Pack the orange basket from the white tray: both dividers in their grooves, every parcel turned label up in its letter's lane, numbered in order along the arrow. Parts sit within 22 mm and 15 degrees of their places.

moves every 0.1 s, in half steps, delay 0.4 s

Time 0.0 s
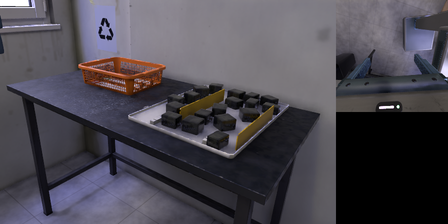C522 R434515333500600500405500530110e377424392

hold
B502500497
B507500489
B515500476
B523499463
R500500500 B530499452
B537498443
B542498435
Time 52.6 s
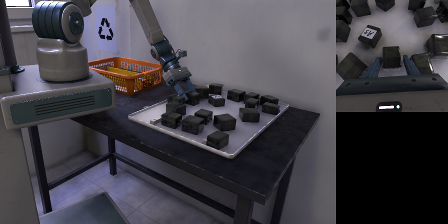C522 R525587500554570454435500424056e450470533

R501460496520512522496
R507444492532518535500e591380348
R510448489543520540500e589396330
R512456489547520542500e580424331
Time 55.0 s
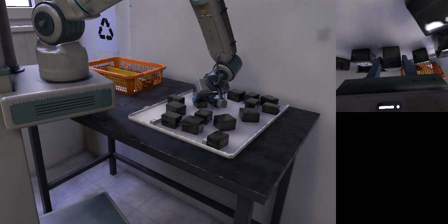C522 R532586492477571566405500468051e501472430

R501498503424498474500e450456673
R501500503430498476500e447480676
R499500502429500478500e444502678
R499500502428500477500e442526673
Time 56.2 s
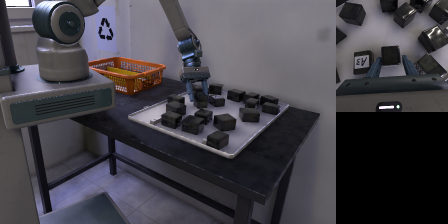C522 R532586493521575437405500468051e475466516

hold
R500500500500500500487
hold
hold
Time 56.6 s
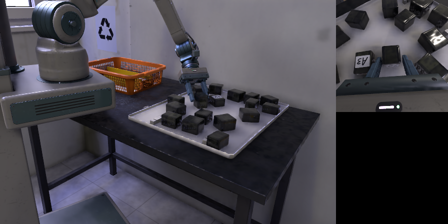C522 R532586493523571433405501468051e472471522

hold
R499496497511500506500
R499486497537502515496
R499476496562502522500
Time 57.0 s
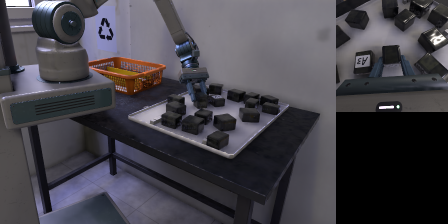C522 R532586493523571433405501468041e472471522

R501478496574502524500e542406349
R501484498576500524500e541432345
R502492501574500524500e548458339
R503498497572500523500e555484329
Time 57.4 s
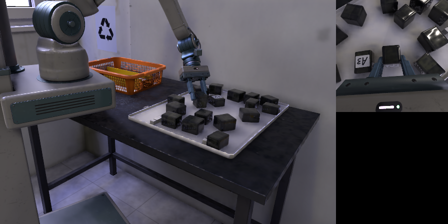C522 R532585493518582445405499468041e474466516

R502504494572500523500e557508329
R501510496576500524500e559536330
R501514498582502526500e560566322
R503516499580502526500e554592326
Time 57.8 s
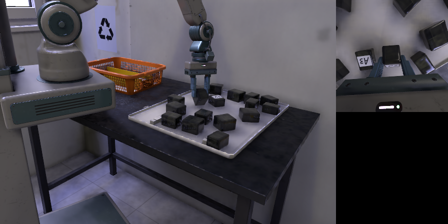C522 R532582492502600493405499468041e483451486

R504512501569500522500
R501512503548500515500
R501506503525500507500
R500504500
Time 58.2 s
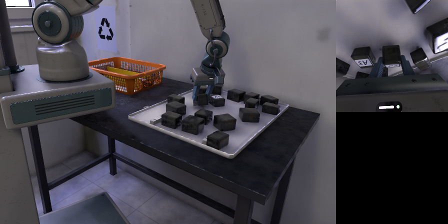C522 R532585491484589544405499468041e495457452

hold
hold
R497504503479500493510
R497504503456500487500
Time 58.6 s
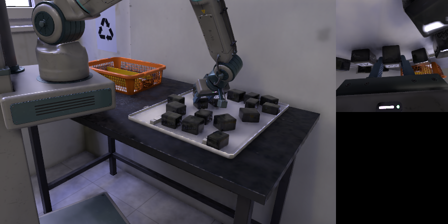C522 R532586491477571567405500468041e501472431

R496502505433500479500
R499498504424500476500e457416665
R501494504423500473500e449434671
R501494503430500476500e448460668
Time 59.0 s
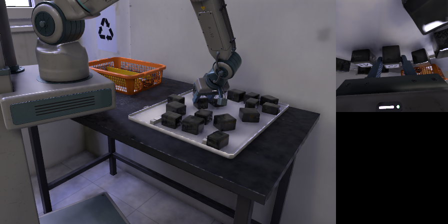C522 R532586491479577560405500467051e501470433

R503494503453500482500
R502496501478500490500
hold
hold
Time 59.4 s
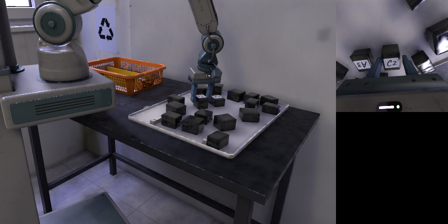C522 R532586492494599515405499468051e493455463

R503460503497498501500
R512422508494496500500
R541408523481488493500
R569428539467478486500
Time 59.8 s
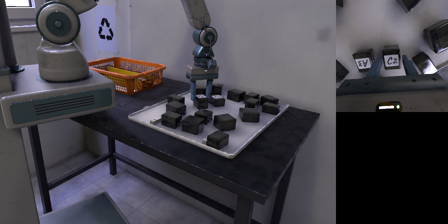C522 R532585492500600500405500468051e488452479

R597468557456472480500
R608504561451468477500
R614528563449466471500
R613530565452466468500
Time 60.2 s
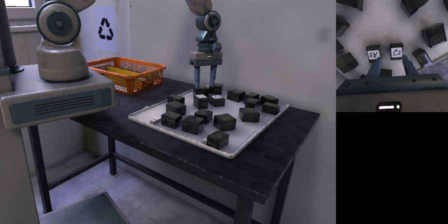C522 R537571495503600492407500463051e481447481

R597526557460470469500
R578520544469476474500
R545514524483486483500
R518506508
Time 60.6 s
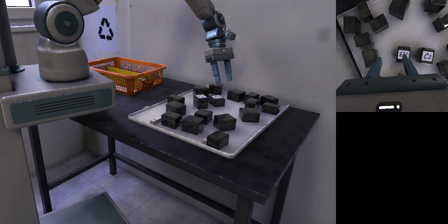C522 R559572507525589463417499443051e481460504

hold
hold
R500502500
hold
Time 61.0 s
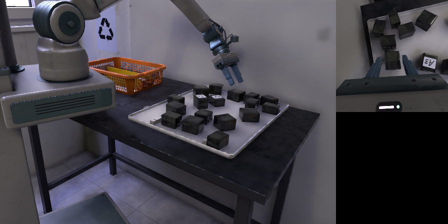C522 R572575515543577452426499433051e481477518

R500500500500500500512
hold
hold
hold
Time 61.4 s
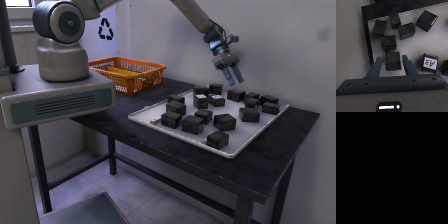C522 R572575515543576452426500433051e481477519

R499518497
R499546496
R500564494
R499560496
R501540498
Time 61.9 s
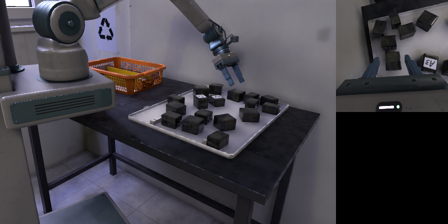C522 R572575515543576452426500433063e481477519

R500518500
hold
hold
R500498500500500500483
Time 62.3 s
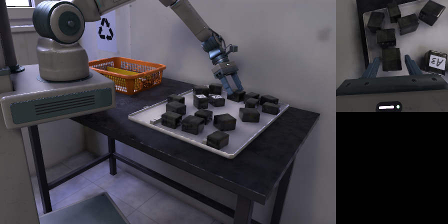C522 R572585514543576452426500433063e483484520

R500500500
hold
hold
R500496500
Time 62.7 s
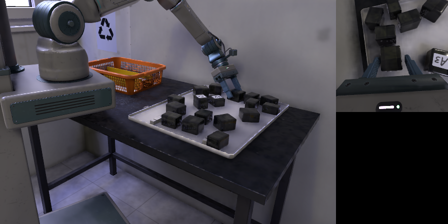C522 R572588514543576452426500433063e483486521

R499476497509504510497
R496452492524510521500
R483436469545520535500
R468436445559526544500
R456448421566526546500
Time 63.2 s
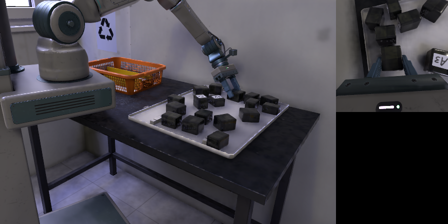C522 R572587514543577452426500433048e483486521

R446464407570526543500
R441476401571526540500e523452307
R441480401572526536500e511474311
R442488406575526533500
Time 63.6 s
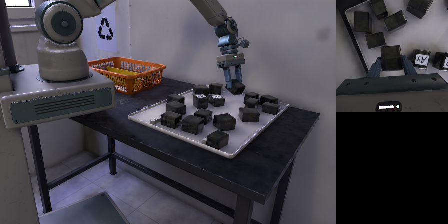C522 R568576507516596476417500444048e491470500

R444500406577526529500
R456526425574524526500
R475562455566522519500
R489574482549516513500
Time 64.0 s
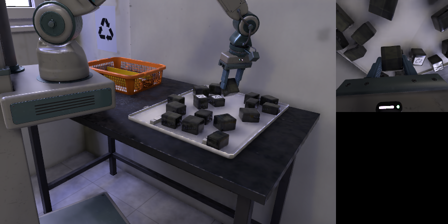C522 R556571487490597524408500460048e496459462

R496560494530510506500
R498530499514506503500
R500512500
hold
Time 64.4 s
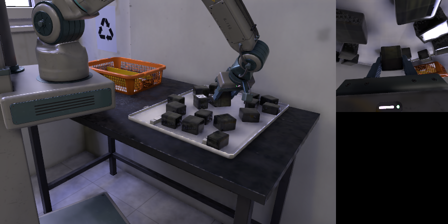C522 R549579474483572567403500475048e499470426

R500500500
R497500501500500500510
R499500502484500497500
R500502500458500492500
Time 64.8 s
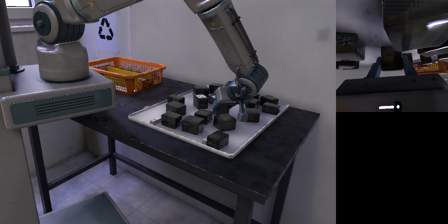C522 R549585474484565574402500479048e501481418

R499502504431498486500
R497500503410498484500e484392668
R499498502403500481500e476410684
R501498503406500478500e473442687
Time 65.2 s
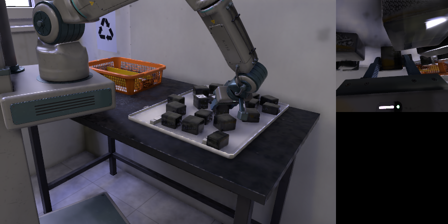C522 R549585474485570570402500479058e501480419

R500500500412500480500e472476689
R499500502411500482500e471506691
R499498502409500481500e475536682
R502500501409500481500
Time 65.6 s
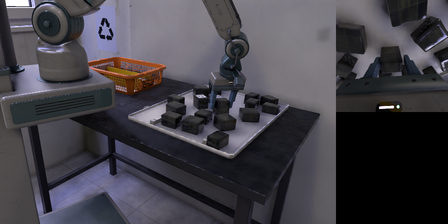C522 R548586474495598517402499479058e498461448

R503500499415500481500
R502498501441498486500
R502496501473498493500
hold
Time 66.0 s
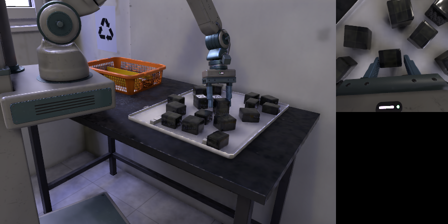C522 R548585474508590458402499479058e492460484

hold
R498502499500500500487
R498500499
hold
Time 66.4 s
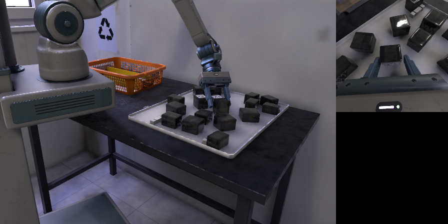C522 R548585475515571431402500479058e488473508

hold
R500498500502500501496
R501490498525500507500
R501482498557500513500
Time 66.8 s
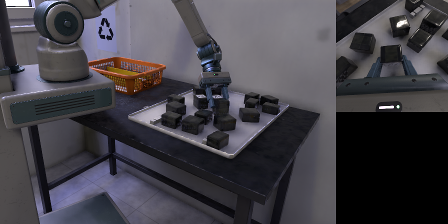C522 R548585474515571431402500479048e488473508

R500480494581502518500e520406340
R500484494589502518500e519428324
R501492496591500519500e521460319
R501498496589500518500e527492314
R504506495589500518500e530524318
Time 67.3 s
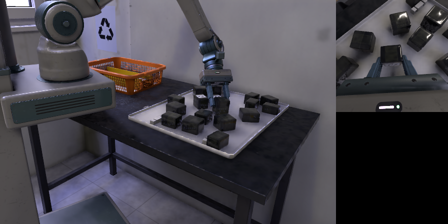C522 R548584475512582445402499478048e489465498

R503512497589500518500e533560314
R503518499590500516500e529592313
R503514499578502514500e521600342
R503514499562502511500e513594384
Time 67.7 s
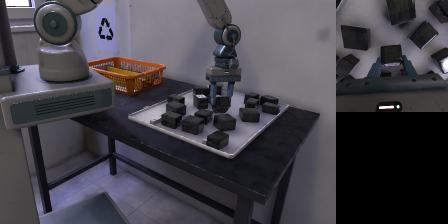C522 R548582473498600502402499478048e494456463

R501510503536500506500
R499504502516500501500
R499502502
hold
